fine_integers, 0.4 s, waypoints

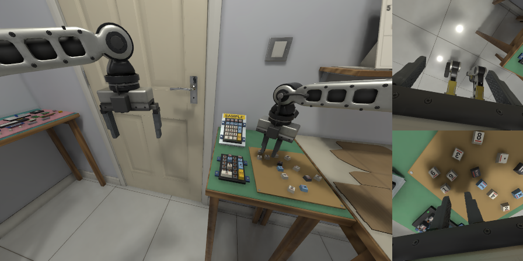R 513 -267 56, 0 1 -100, -70 -71 -1, 26. L 447 164 172, 0 0 -100, 0 -100 0, 110. Base. Camera 131 0 354, 88 0 -48, 0 -100 0
51340,-26719,5559,-28995,11923,29,2600,44735,16409,17175,31401,9,-10,11000,0,0,0

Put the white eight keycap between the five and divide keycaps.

53289,-35530,4282,-26697,16504,39,2600,44745,16392,17212,31405,6,-8,11000,13,7,3
